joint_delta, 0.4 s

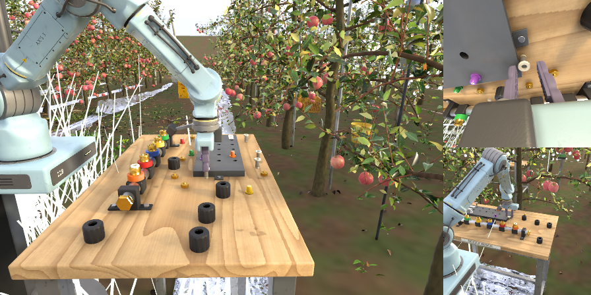R joints 27 49 26 95 -42 50 0, 606 -96 893, 0 0 -100, 0 -100 0, 30. Torso joints 547. Camera 638 -800 1155, 1 95 -30, 100 -1 0

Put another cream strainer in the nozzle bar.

R500505498498499496501500
